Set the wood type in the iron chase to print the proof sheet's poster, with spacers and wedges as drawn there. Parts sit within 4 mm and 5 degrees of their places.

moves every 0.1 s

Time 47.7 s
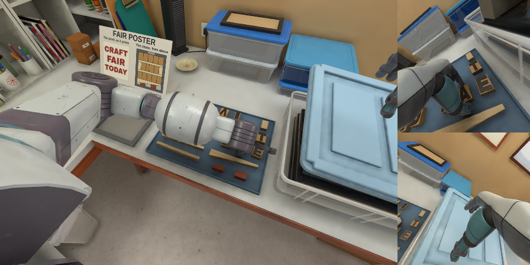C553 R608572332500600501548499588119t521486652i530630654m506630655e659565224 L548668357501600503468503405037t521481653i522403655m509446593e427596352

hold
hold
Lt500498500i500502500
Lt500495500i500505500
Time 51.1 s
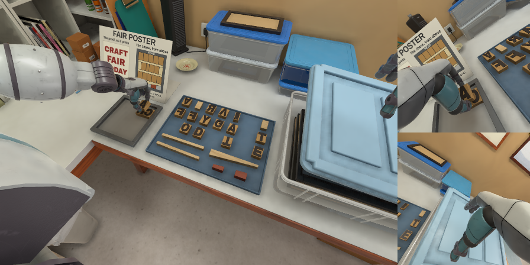C553 R608572332500600501548499588119t521486652i530630654m506630655e659565224 L437654405501600503464503407029t522476653i522410654m509444578e351548311

L451505522500501499500
L465512516
L481517509501500500500
L493513503
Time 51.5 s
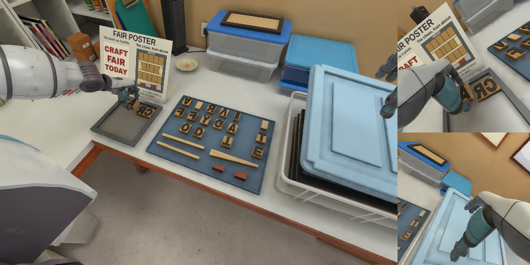C553 R608572332500600501548499588119t521486652i530630654m506630655e659565224 L421659411502600503463504407029t522476653i522410654m509444578e350547309

hold
hold
hold
L500500500
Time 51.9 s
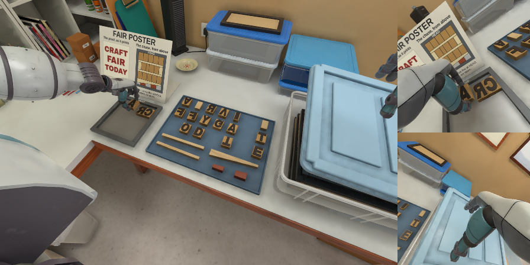C553 R608572332500600501548499588119t521486652i530630654m506630655e659565224 L421660412501600504463504407029t522476653i522410654m509444578e349547309

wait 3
L500500500
hold
hold
L500507501499500500500
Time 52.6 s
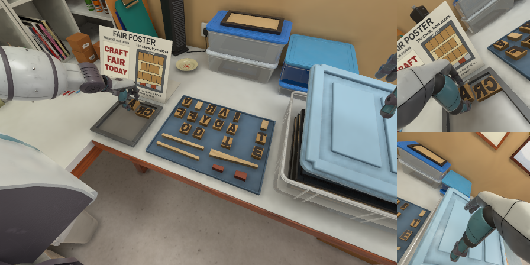C553 R608572332500600501548499588119t521486652i530630654m506630655e659565224 L421660412501600504463504407029t522476653i522410654m509444578e350547309

L499513501
L500516500499501500500
L501514500
L502511499
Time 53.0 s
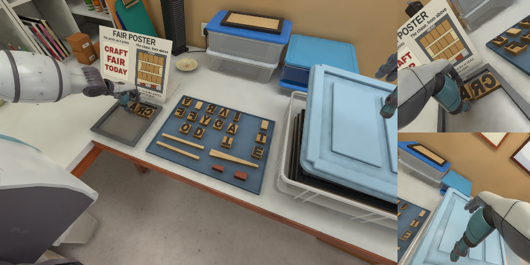C553 R608572332500600501548499588119t521486652i530630654m506630655e659565224 L421665412502600502462503407029t522476653i522410654m509444578e351550311

L502507499
L502504499
L500503500
hold
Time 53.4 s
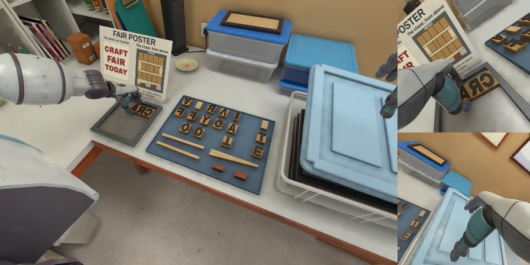C553 R608572332500600501548499588119t521486652i530630654m506630655e659565224 L422668412501600502463503407029t522476653i522410654m509444578e352551313

hold
Lt500491499i501508499
Lt500497500i500503500
Lt500501500i500499500
hold
Lt500501500i500499500
Lt500501500
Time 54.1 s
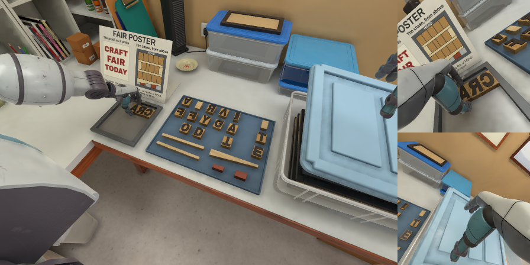C553 R608572332500600501548499588119t521486652i530630654m506630655e659565224 L422668412501600502462503407031t521477653i522408655m509444578e352551312

Lt500503500i500497500
Lt500505500i500495500m500501504
Lt500503500m500502508
Lm500502509
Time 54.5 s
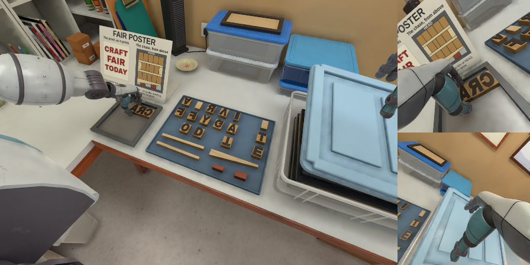C553 R608572332500600501548499588119t521486652i530630654m506630655e659565224 L421669412501600502462503407037t521481653i522404655m509445582e352551312

L500498500m500501509
L500488500m500500507
L502478499
L511471498m500499502
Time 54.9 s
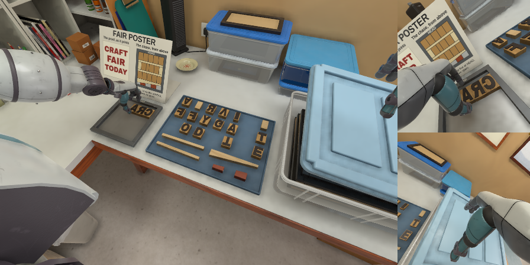C553 R608572332500600501548499588119t521486652i530630654m506630655e659565224 L422662411501600503463503407037t521481653i522403655m509446592e351549311

L524471496500499500500
L540481494
L553493492500499500500
L559499490499499500500
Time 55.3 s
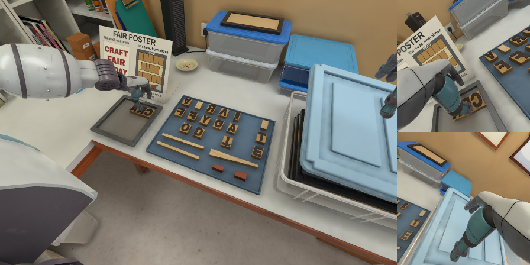C553 R608572332500600501548499588119t521486652i530630654m506630655e659565224 L441656409502600503464503407037t521481653i522403655m509446592e352550313

L560499490500498500500e520517525
L560499490500498500500
L563497490
L562499489500499501500
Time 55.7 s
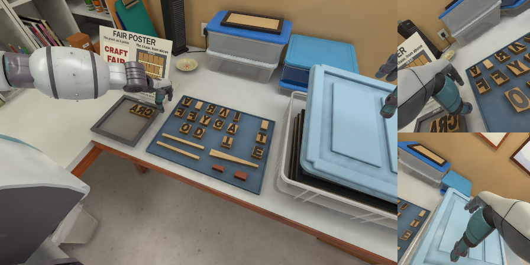C553 R608572332500600501548499588119t521486652i530630654m506630655e659565224 L466655405502600502466503406037t521481653i522403655m509446592e361558324

L559500490500498501500
L558500490e535520529
L555502490500499500500e535518527
L541508493e528516520
